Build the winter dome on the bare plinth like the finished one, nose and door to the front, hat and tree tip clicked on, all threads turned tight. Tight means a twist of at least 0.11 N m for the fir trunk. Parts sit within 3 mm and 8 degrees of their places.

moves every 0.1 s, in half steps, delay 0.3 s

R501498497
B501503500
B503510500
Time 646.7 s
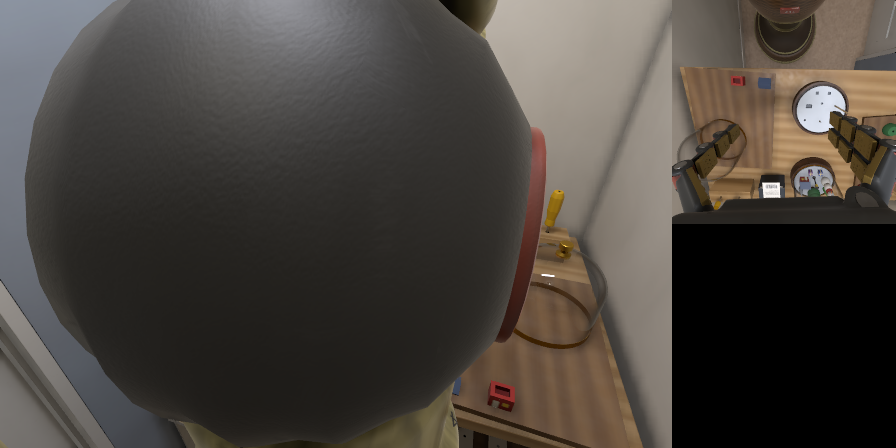C533 R534592374500600500404500528132e506462294

B506520500
B509531500
B512540500
B514548501
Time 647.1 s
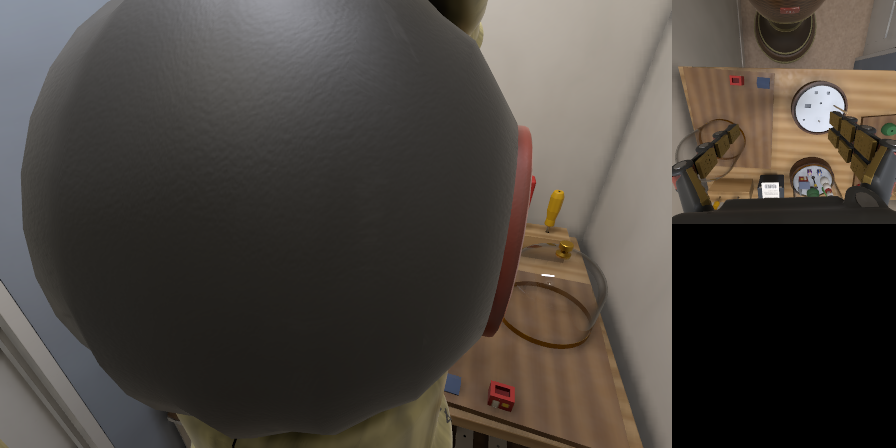C533 R532592376500600501404499528132e502462297

B516554501
B518560500
B519564500
B520565501
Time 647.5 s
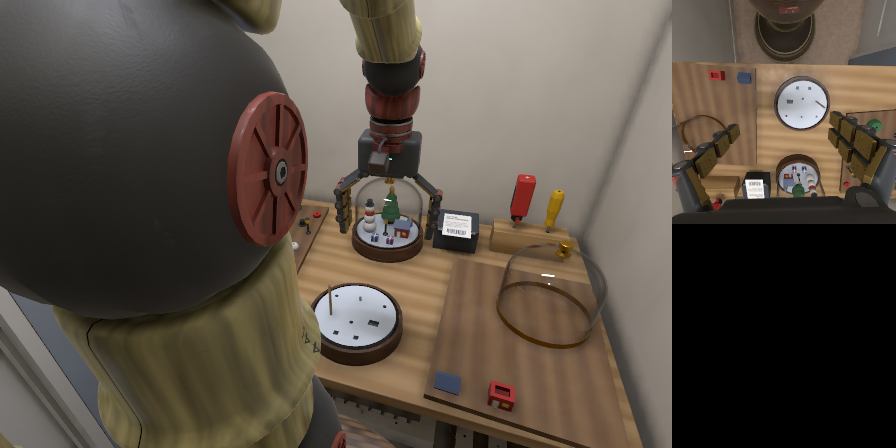C533 R513592388500600500404500528132e485462308

B520565501
B519564500
B518561500
B516556500
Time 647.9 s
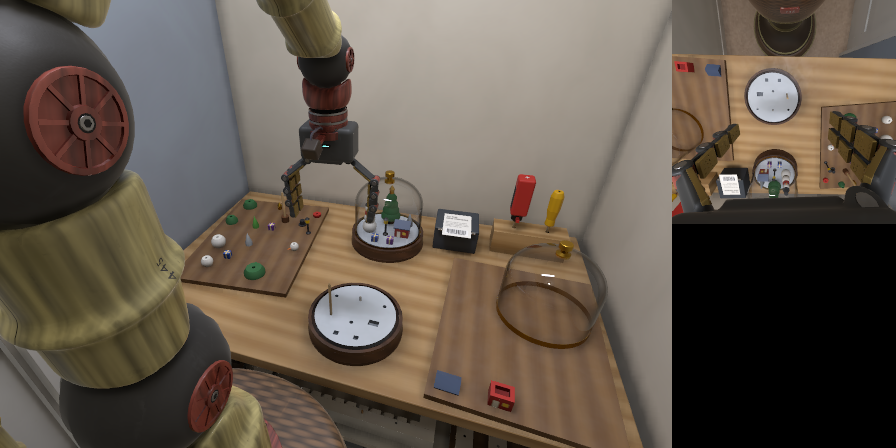C533 R489592404500600500404500528132e460462324

B515550501
B513542501
B510533500
B507523500
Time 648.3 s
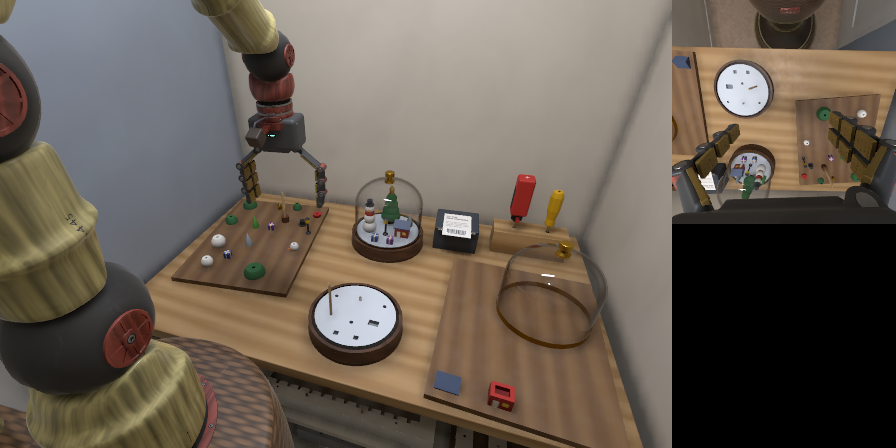C533 R469592416500600500404500527132e444462334

B504513500
hold
hold
R501496497
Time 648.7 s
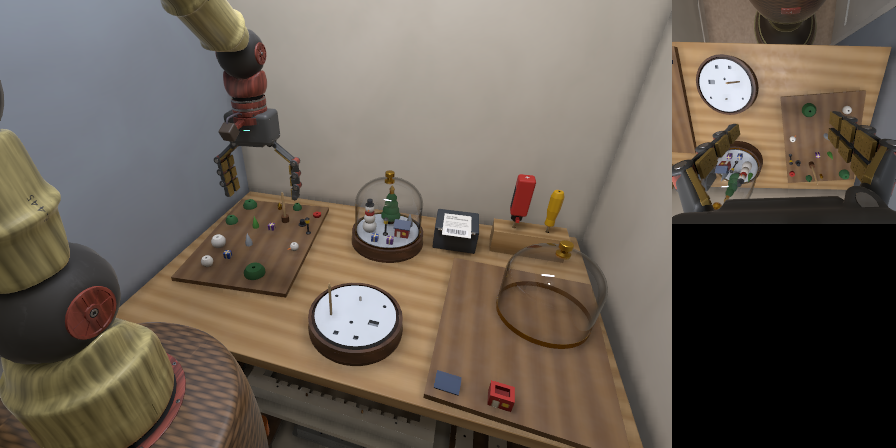C533 R458592423500600500404500527132e430462343

hold
hold
hold
hold
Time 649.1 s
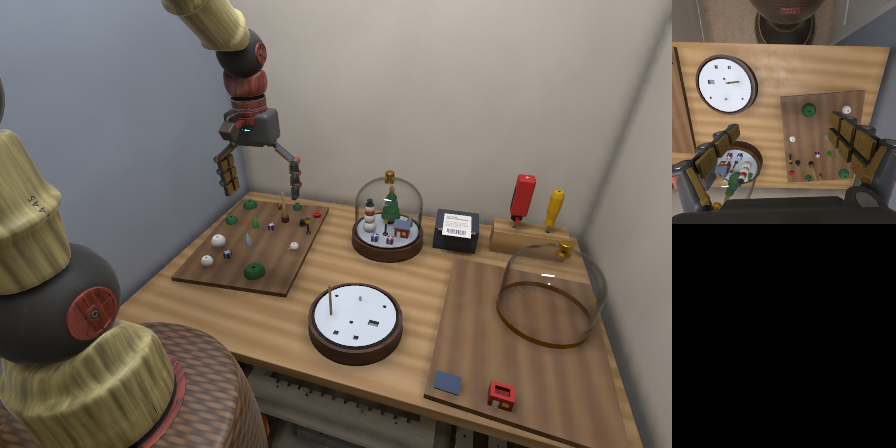C533 R459592423500600500404500527132e430462343

hold
R501500511500494500460
R499504531500488500460
R499510555500478500460
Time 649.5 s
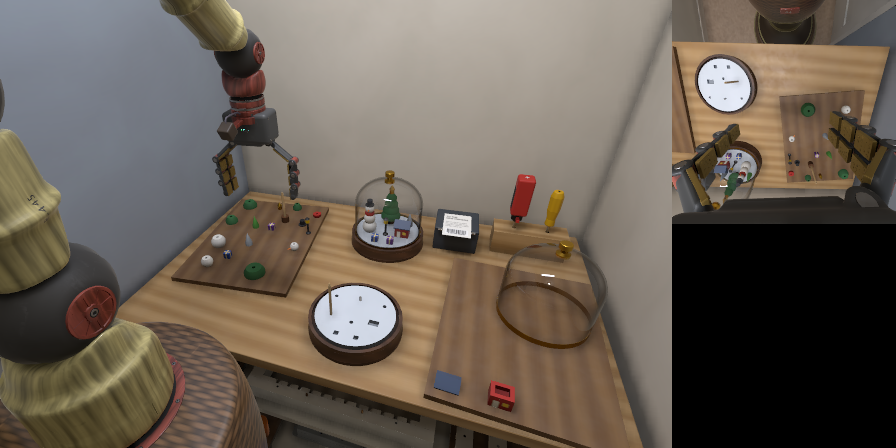C533 R458592423500600500404500527132e429462343

R498514573500470500500
R497518585501468502500
R496518588503466501460
R496516588503464501460
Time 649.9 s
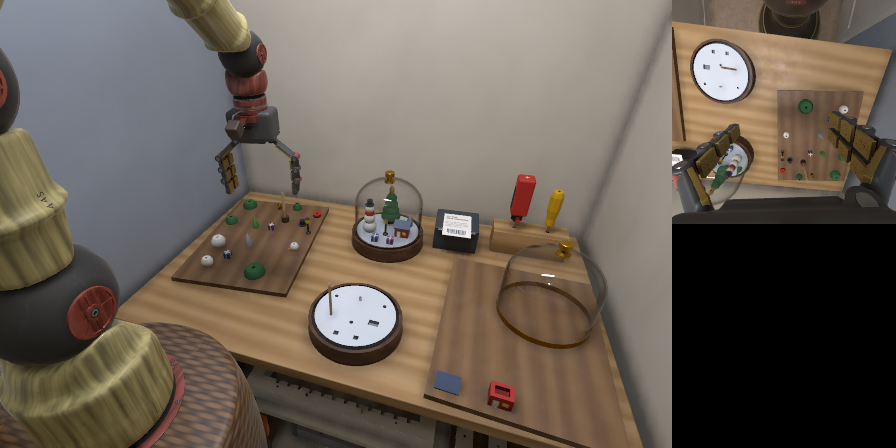C533 R458594432500600499401500515129e431464350

R495514586502464499460
R496516588504466498460
R497518589504466500460
R497516589503464501460
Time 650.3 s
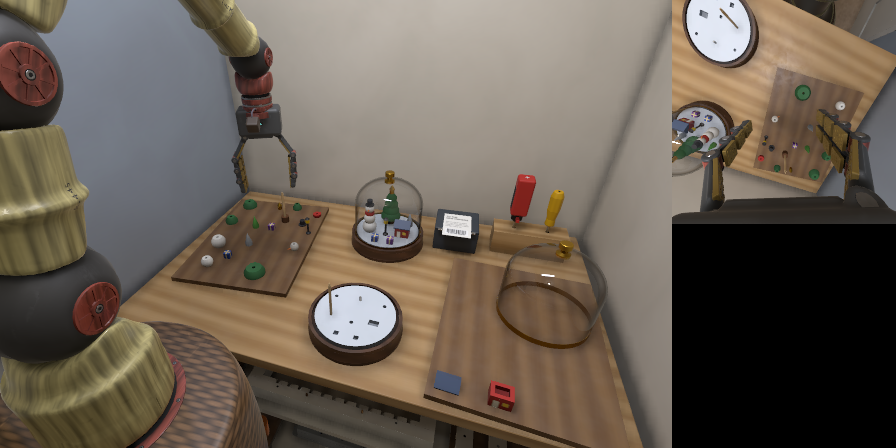C533 R456599454500600499401500486092e434472370

R497516589503464501464
R496518588503466501500
R497518585503466501500
R496518579502464499500
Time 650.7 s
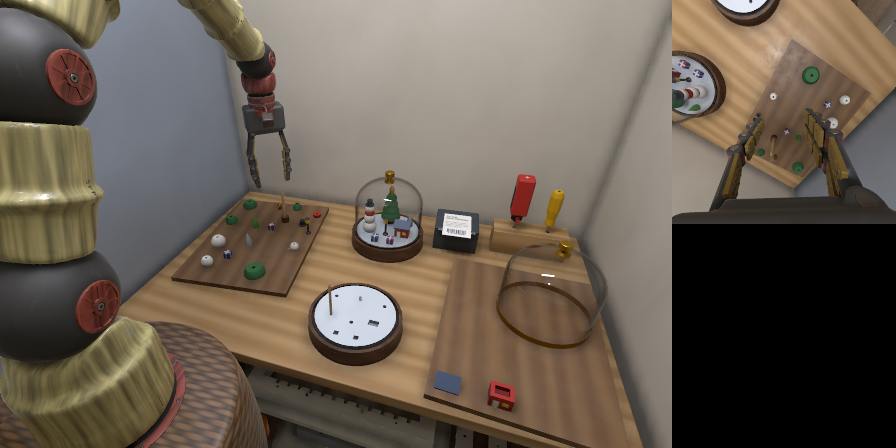C533 R455602472500600499407500464060e435479382

R497520572502464499500
R499522564503466501500
R499526560503468501500
R498530554503472501500
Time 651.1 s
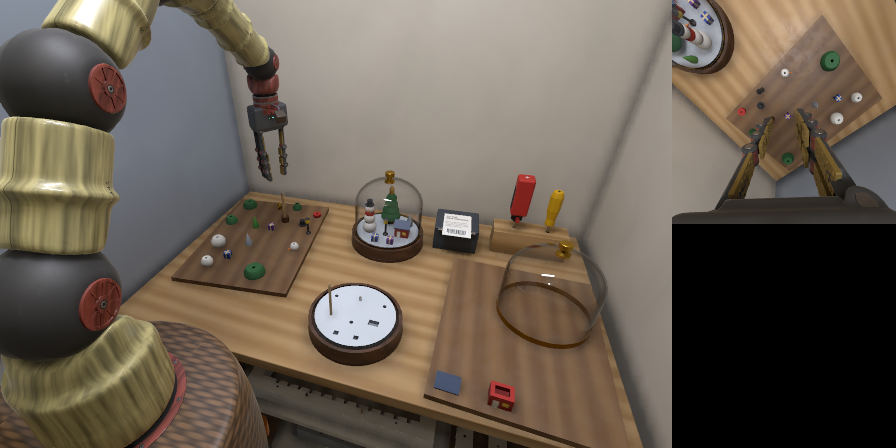C533 R454608492500600499421499438038e436493399

R498536549502480499500
R499552542502490499500
R501564535
R500556520
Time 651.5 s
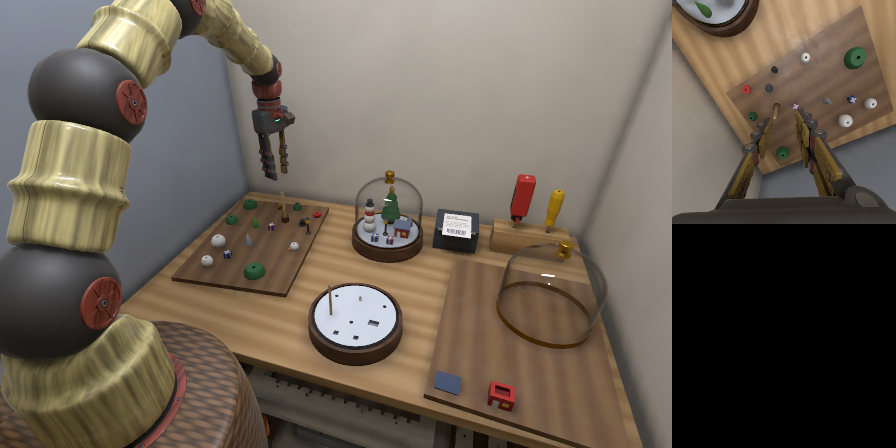C533 R453615505500600499435499424038e437505409

R502538504
R502516495
hold
hold
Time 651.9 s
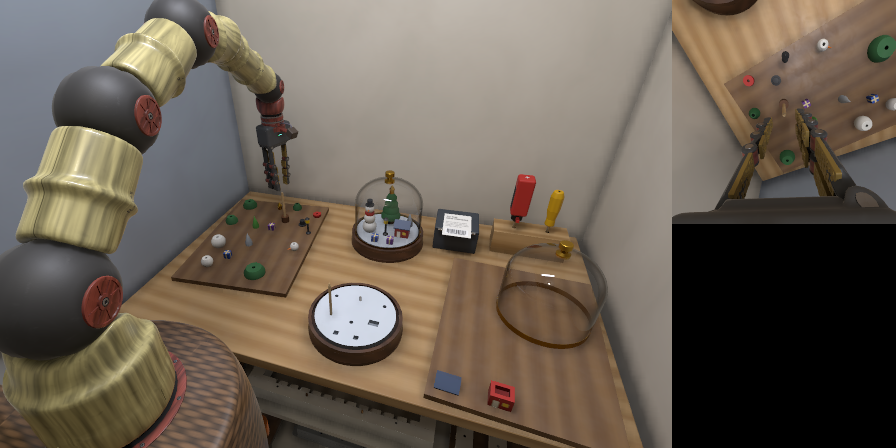C533 R453626510500600499437499423038e437514415

hold
hold
hold
R500494496
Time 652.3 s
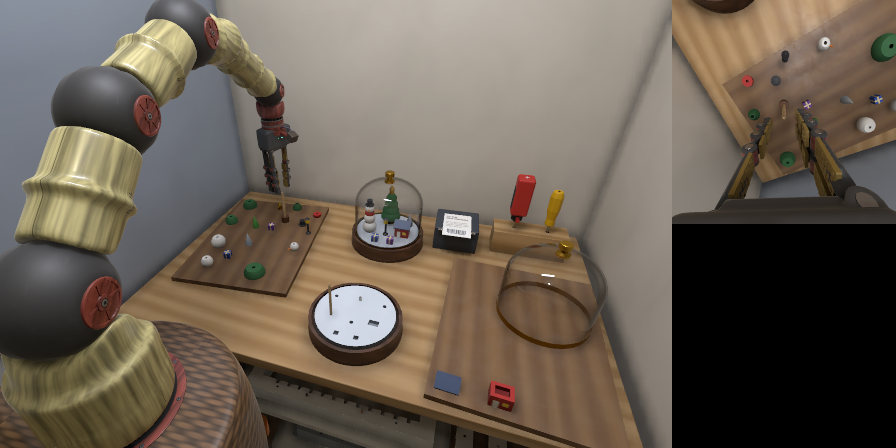C533 R453627510500600500436500423038e437514415

R502492495
hold
hold
hold
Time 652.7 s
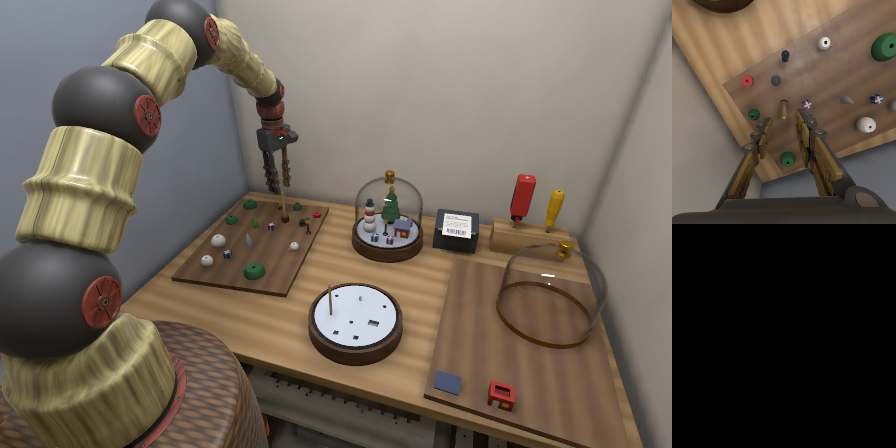C533 R453627510500600500436500423038e437514415

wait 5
R500510496
R502526495
R502550495
R503564497
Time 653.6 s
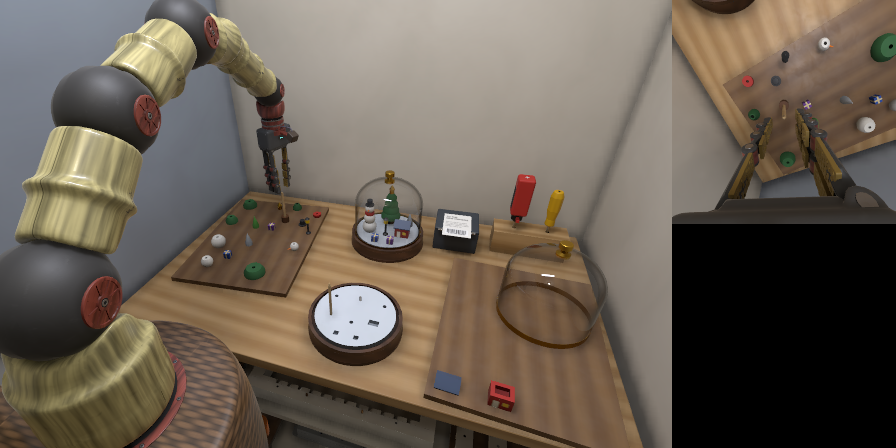C533 R453628510500600500436500423038e437514415

R503570497
R503564497
R500558496
R500554496
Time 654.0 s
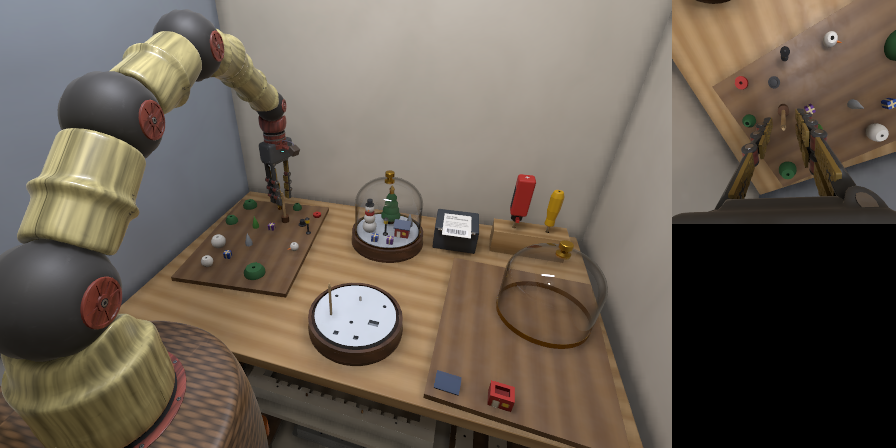C533 R454641510500600499436500423038e438521418

R500542496
R501528497
R501510497
hold
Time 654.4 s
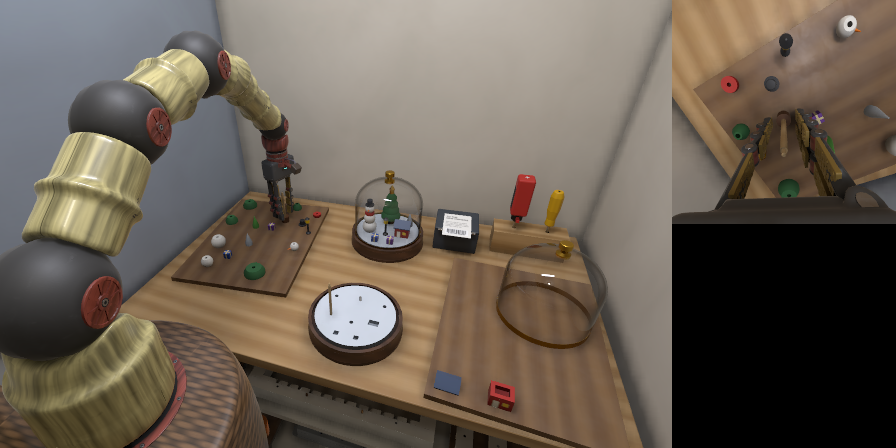C533 R454654509500600499436500423038e438529421

hold
R501494497500500500483
hold
hold
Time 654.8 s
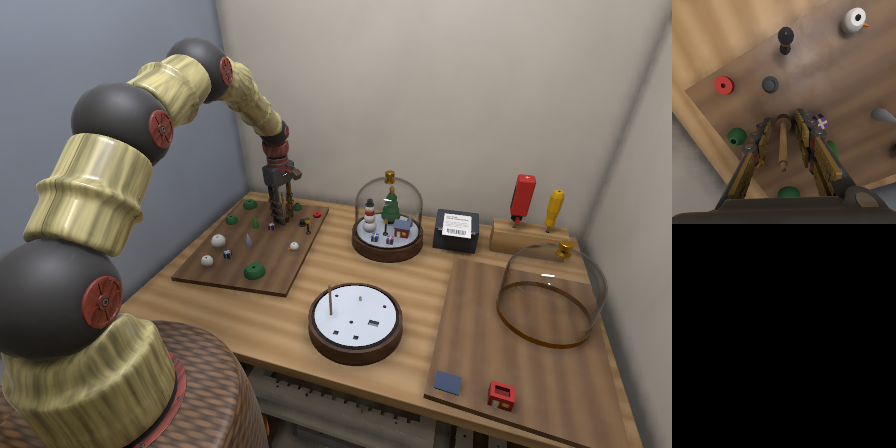C533 R453655509500600500436500423038e438530421

hold
hold
hold
hold
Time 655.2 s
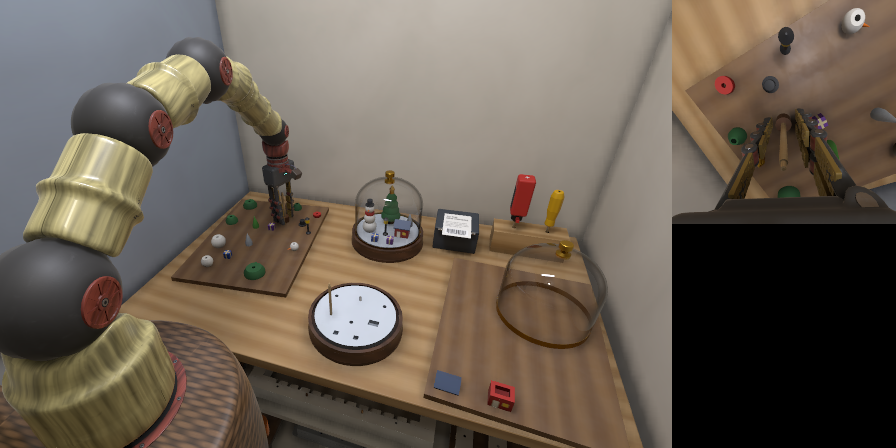C533 R453655509500600500436500423036e438530421

hold
hold
R501496497501500502497
hold
hold
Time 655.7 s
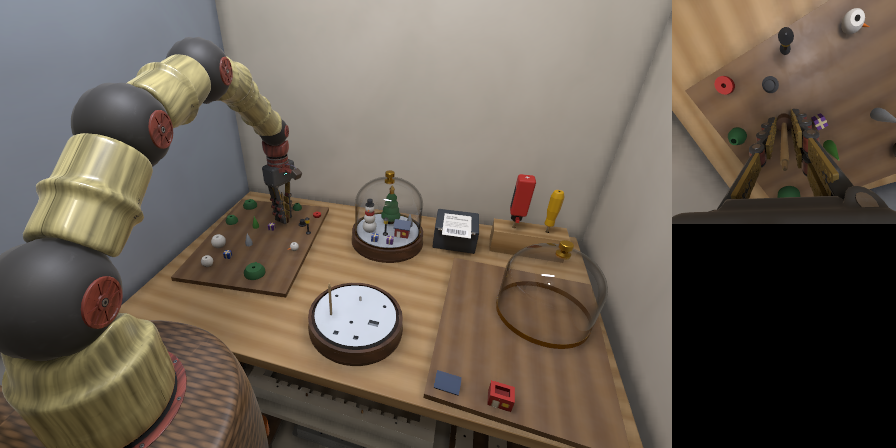C533 R453655509500600500436500423023e438530421

hold
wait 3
R503480497500500500490
R504462494500500500490
R512436479502500499490
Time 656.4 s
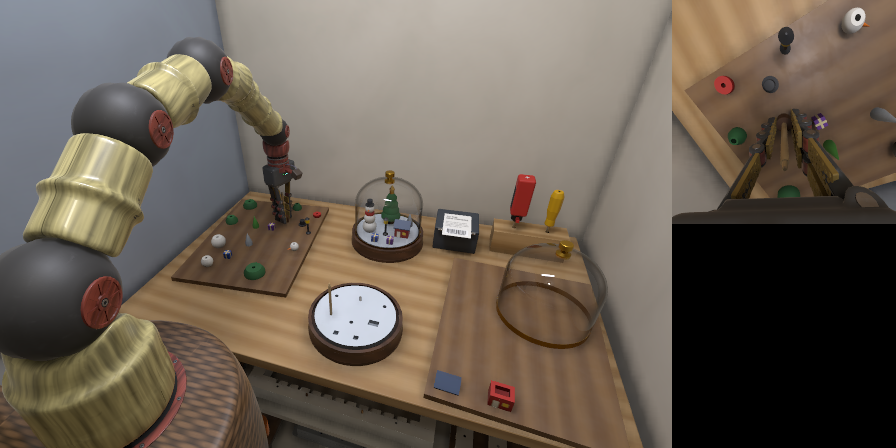C533 R453655509499600500436499423023e439530421

R519426460
R529430447500490500500
R532446439498480501500
R537460431498472501500
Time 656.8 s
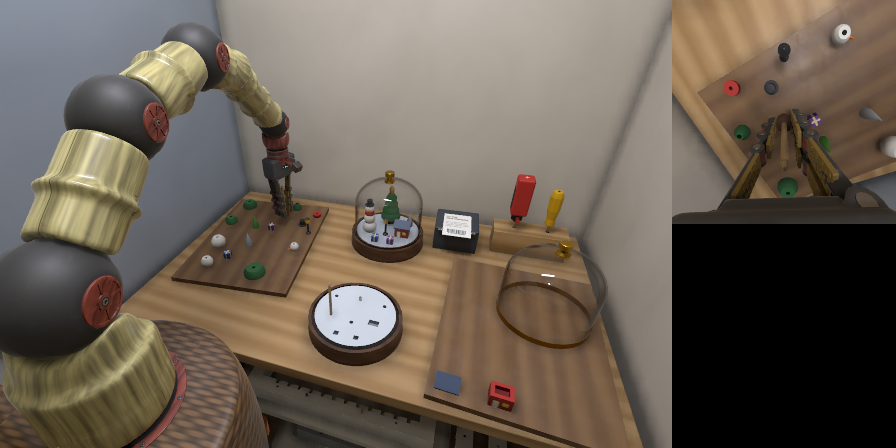C533 R455647507500600501436501423023e439524419

R542464424498466501500
R548470412498464501500
R551472404497464499500
R552476402497466499500
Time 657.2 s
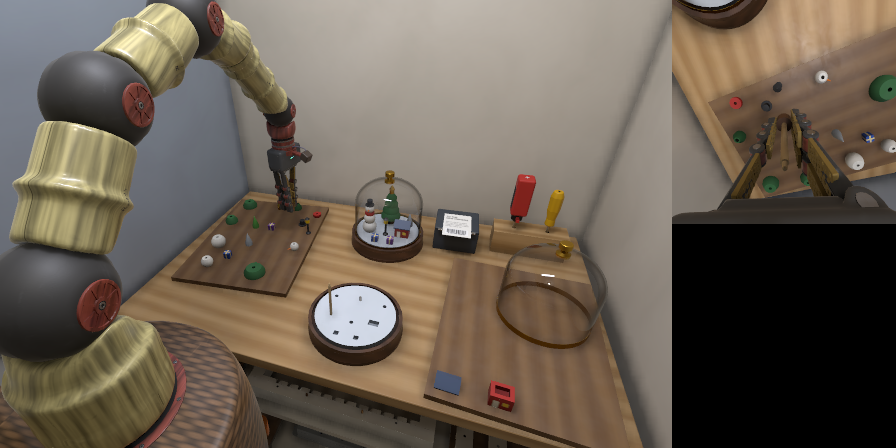C533 R462636493500600501450501414022e442509409

R552476402500466500500
R552478402498466501500
R553478403497468499500
R553478403497468499500
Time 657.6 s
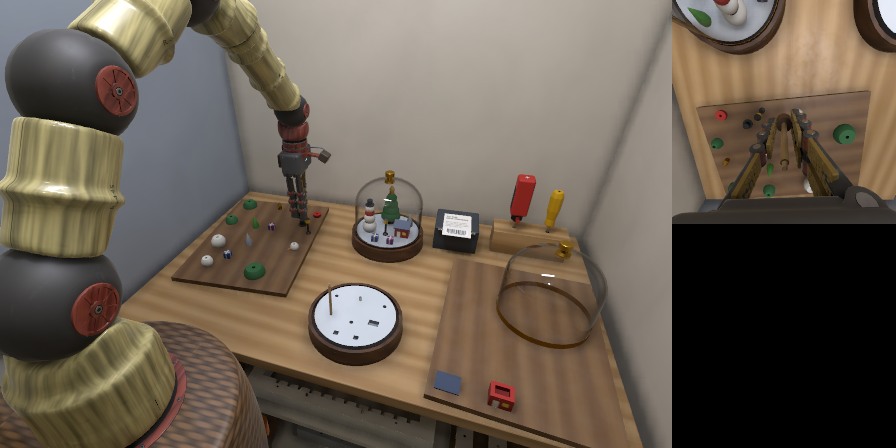C533 R473631474500600501474501404022e446497397

R553478403500466500500
R552478402500466500500
R552478402497466499500
R552476402497468499500
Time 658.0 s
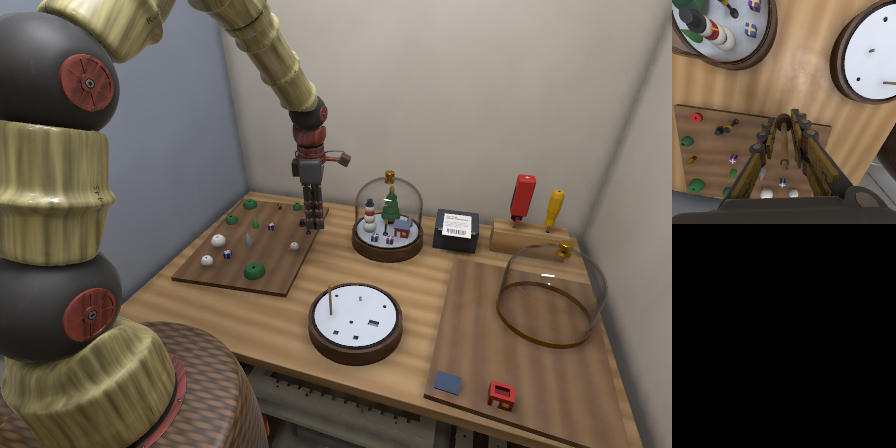C533 R486627451499600501502501400022e452486381

R552478402497468499500
R552478402499466498500
R551478404499466498500
R548482412498468501500
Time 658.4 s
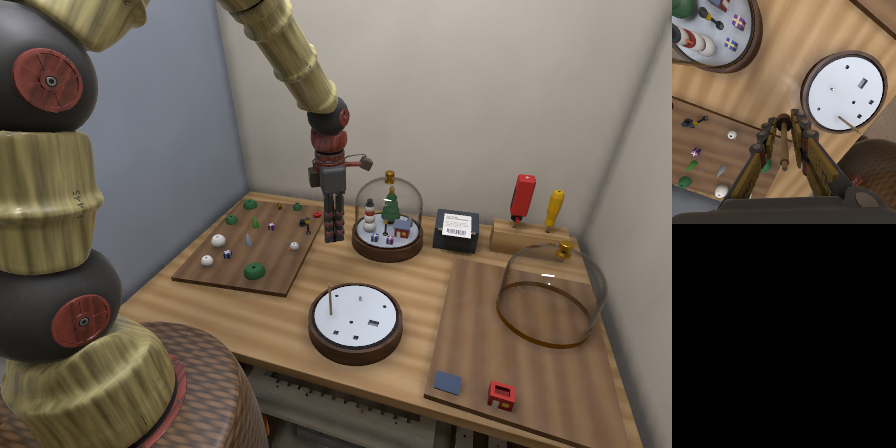C533 R497622430499600501526501403022e455479368

R541490422497472499500
R526508451497482499500
R510522478
R500520496
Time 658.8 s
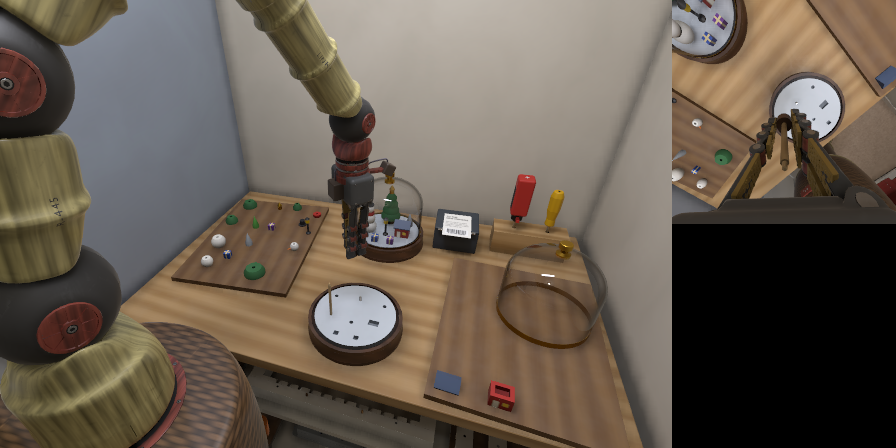C533 R506620413499600501546501411022e457476360

hold
hold
R498494496
hold
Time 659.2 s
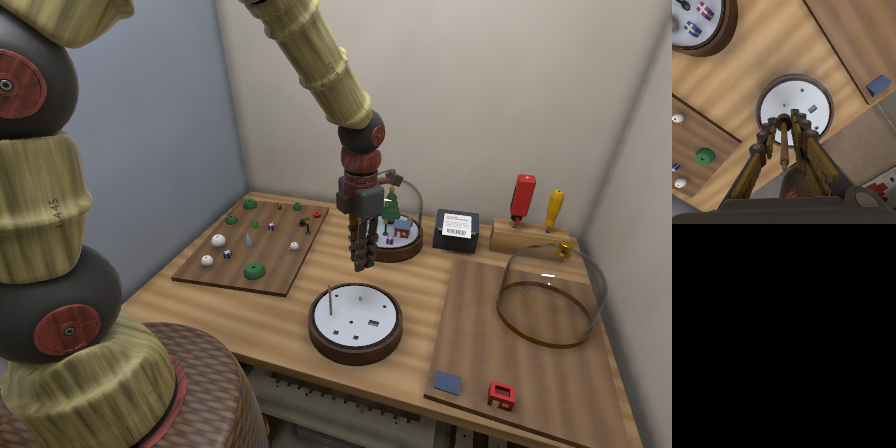C533 R509624408499600500550500414022e460477358

hold
R496498502
hold
R496496500
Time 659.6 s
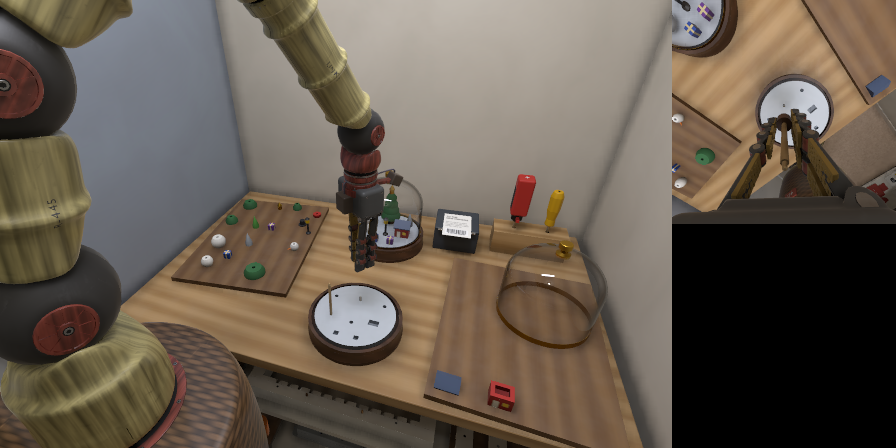C533 R509623408500600500550500413022e460477358

hold
hold
hold
hold
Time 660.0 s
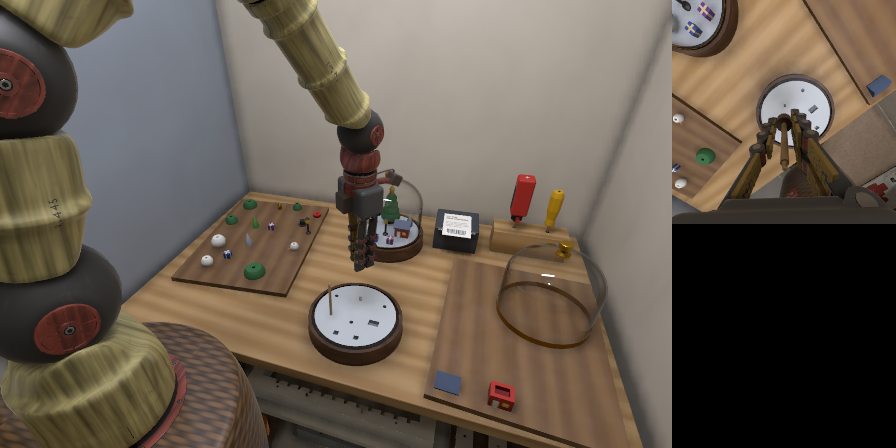C533 R509623408500600500550500413022e459477358

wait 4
R499508498
R501522497
R501542497
R501556497502500499500
R498564496
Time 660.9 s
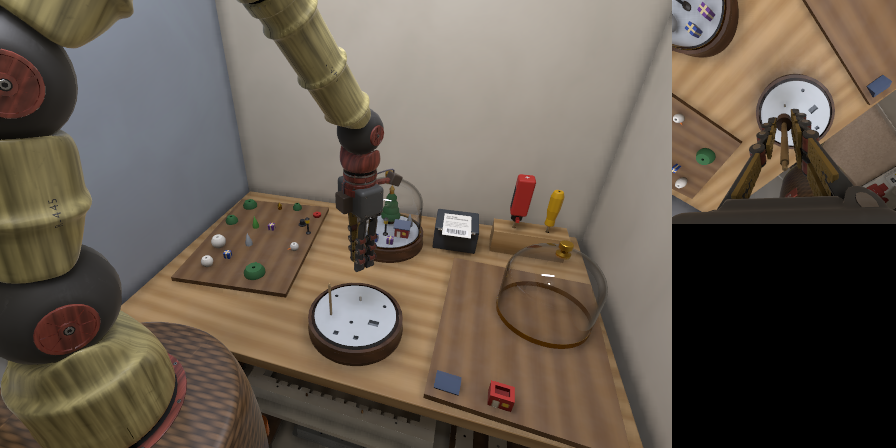C533 R509625408500600500550500413022e461478360

R497562497
R497546497
R497530497
R497512497
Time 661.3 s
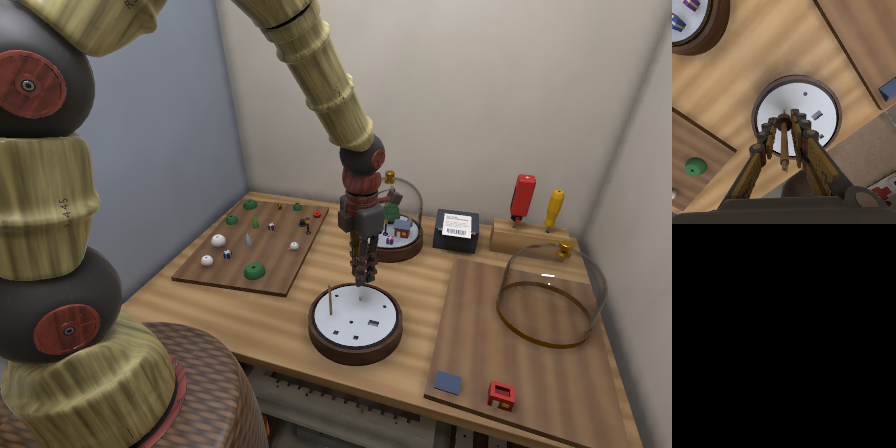C533 R509636408499600500550500413022e465483364

hold
hold
hold
hold
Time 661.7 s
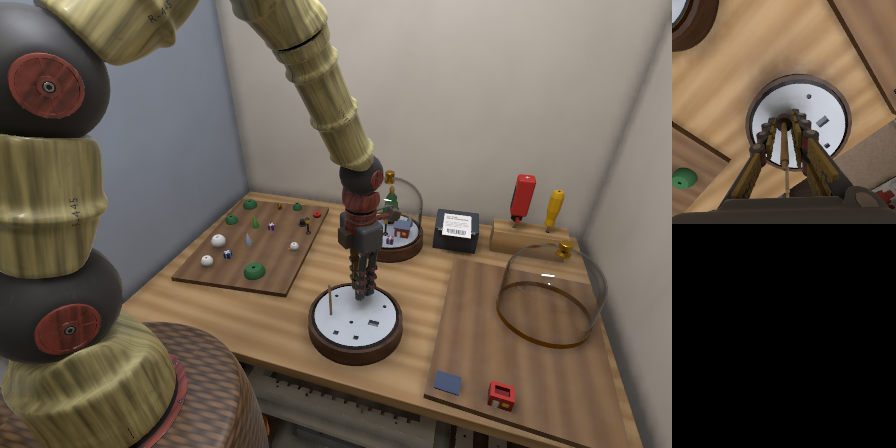C533 R509644408500600500550500413022e468488367

hold
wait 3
R499502498
R500508500
R497510499
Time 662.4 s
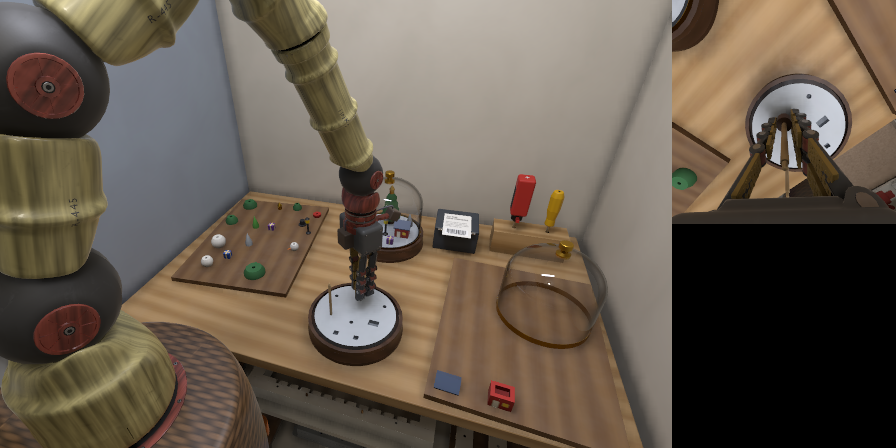C533 R509644408500600500550500413022e468488367

R497510499499500498500
R497508499
R497510499
hold
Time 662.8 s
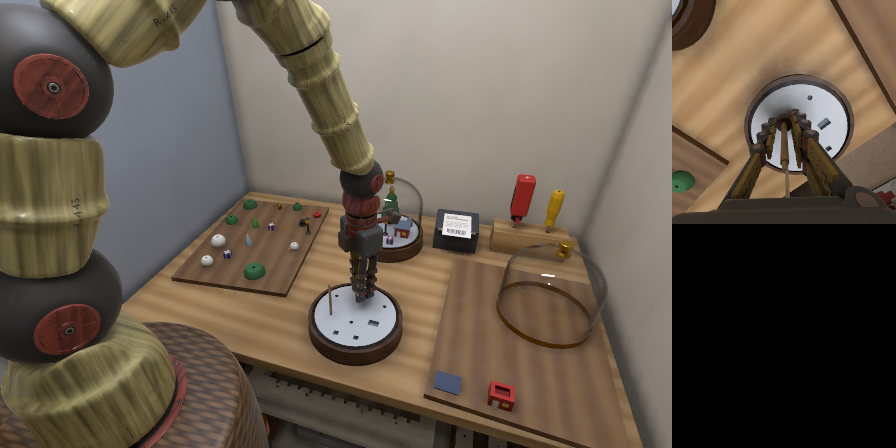C533 R509646408500600500550500413022e469489368

hold
hold
R499498498500548500500
R499498498500598500500
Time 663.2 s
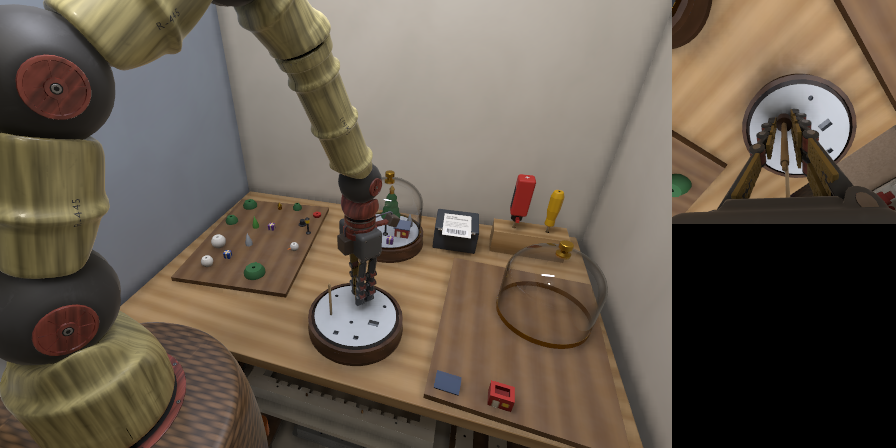C533 R509648408500600500550500413022e470490369

R499498498502620499500
R499498498502620499500
R499498498500620500500
R499498498500620500500
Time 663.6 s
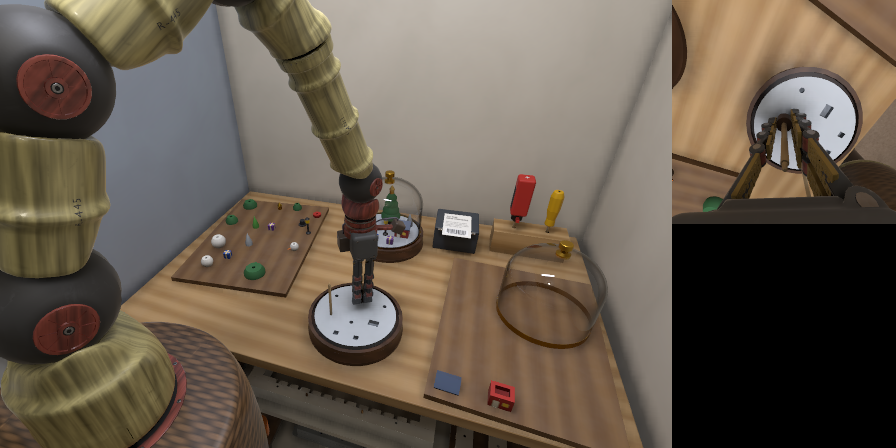C533 R509648408500600500496500400022e470490369

R498498496500622500500
R498498496500622500500
R498498496500620500500
R497498497500618500500
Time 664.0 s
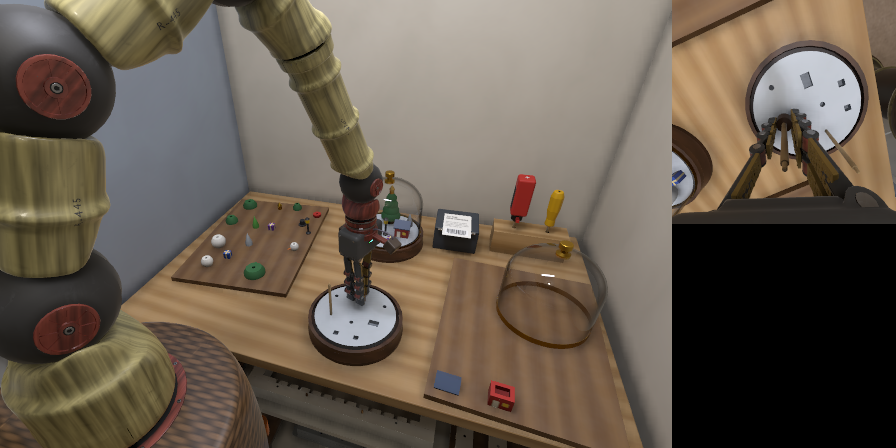C533 R509648408500600500420500440022e470490368

R497498497500620500500
R497498497500620500500
R497498497500620500500
R497498497500620500500
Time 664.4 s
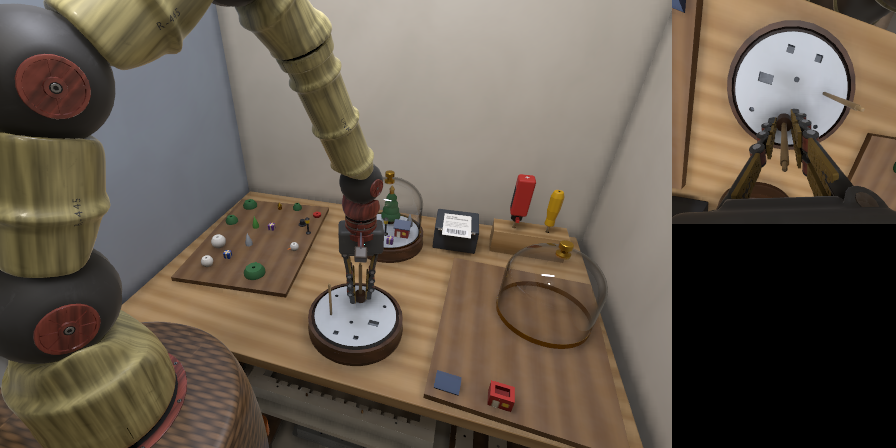C533 R509648408500600501401500513022e470490368

R497498497500620500500
R495498498500620500500
R496500500500620500500
R496500500500620500500
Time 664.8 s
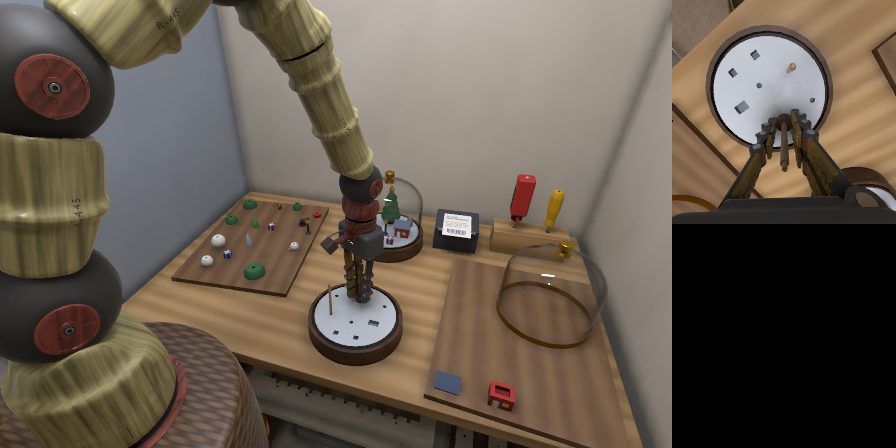C533 R509648408500600501448499585022e470490368

R496500500500620500500
R496500500500620500500
R496500500500620500500
R497500499500620500500
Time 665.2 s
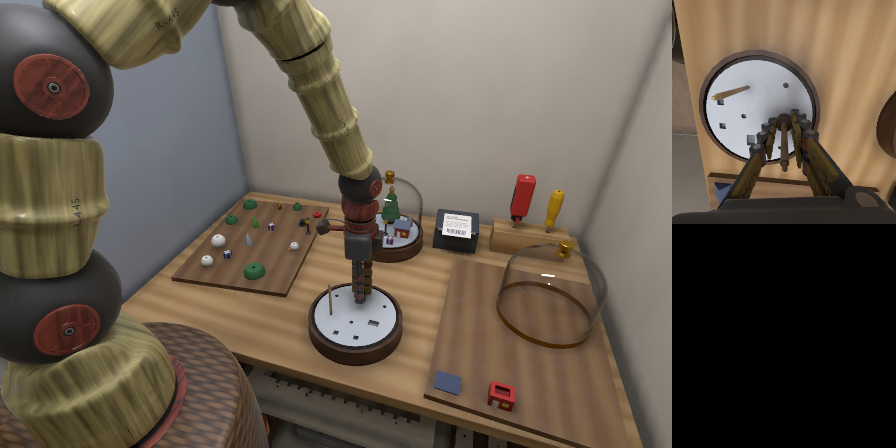C533 R509648408501600501533499595022e470490368

R498500501500620500500
R498500501500620500500
R498500501500620500500
R498500501500610500500
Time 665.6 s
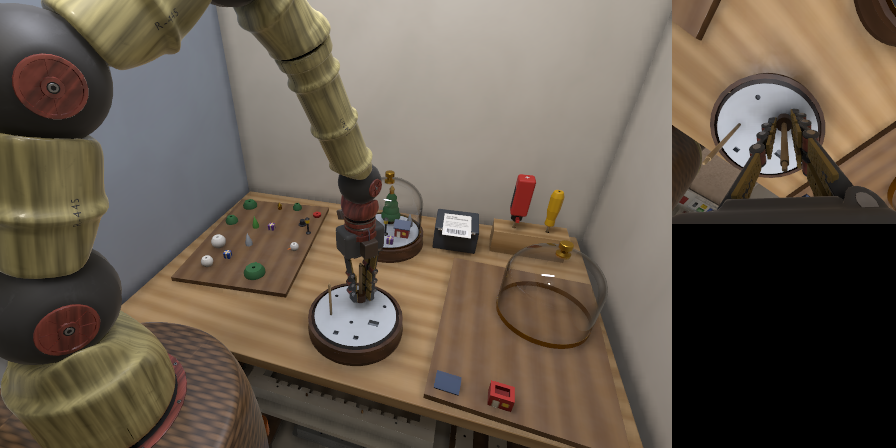C533 R509648408501600500597499524022e470490369

R498500501500570500500
hold
R498500501500504500500
hold
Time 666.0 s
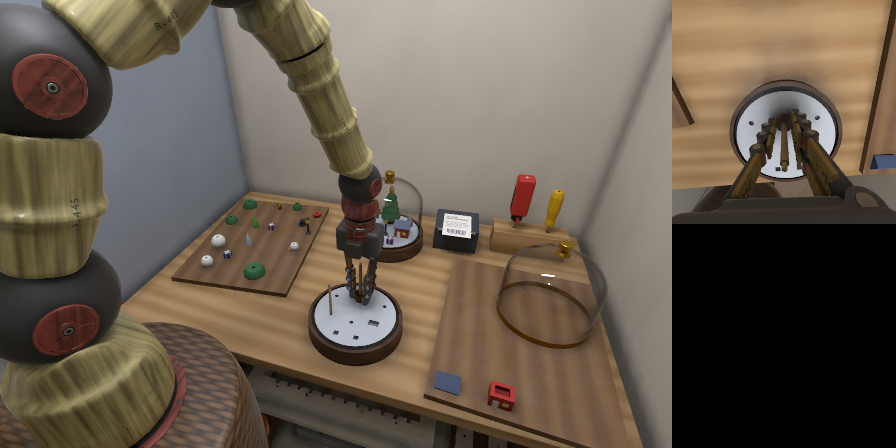C533 R509648408500600500588500453022e470491369

Re511496510
hold
hold
R498500501502500499510
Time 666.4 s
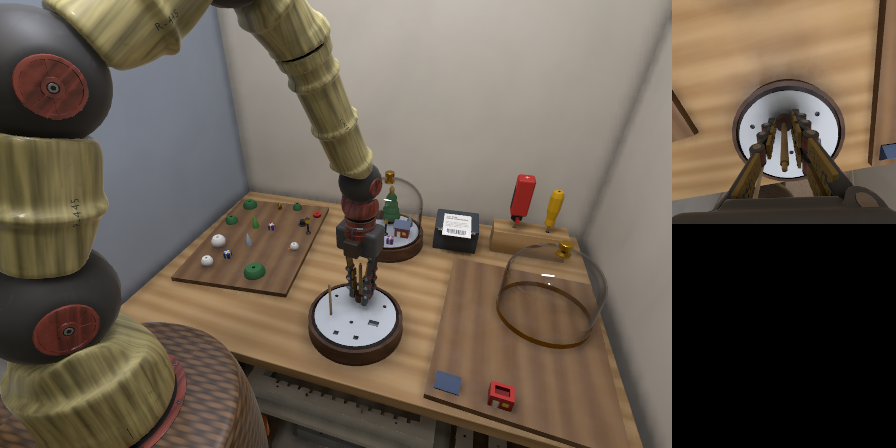C533 R509648408500600500587500451022e470491369

R498500501502500499509
hold
hold
R499496498
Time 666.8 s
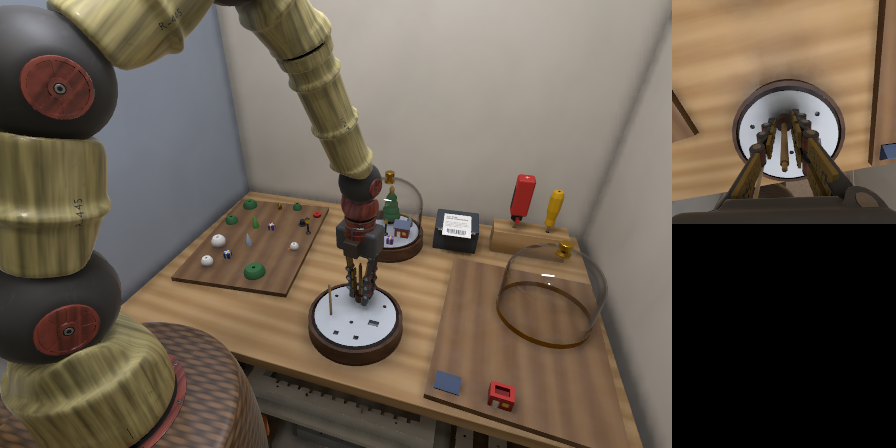C533 R509648408500600500587500450022e470490369

hold
R497494497500492500500
R497496499500450500500
R497498499500406500500
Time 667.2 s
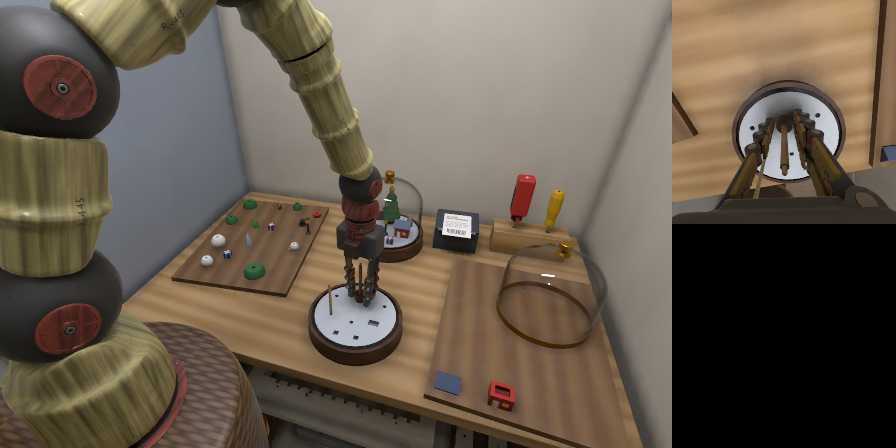C533 R509648408500600500587500450032e470490369

R497498499500384500500
R497496499500380500500
R497496499500380500500
R497496497500380500500
